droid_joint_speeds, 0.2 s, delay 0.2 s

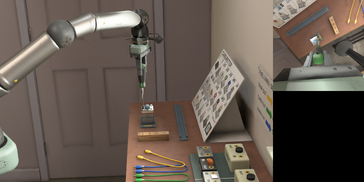R joints 18 52 34 50 -26 84 -114, 711 -55 248, 0 0 -100, -86 -51 0, 32. Torso joints 579. Base. Camera -308 -1557 845, 51 78 -35, 82 -56 -5

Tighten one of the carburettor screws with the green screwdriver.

[-0.14, -0.05, -0.37, -0.01, 0.31, -0.02, 1.84, 0.76, 0.000, 0.000, 0.000, 0.00]
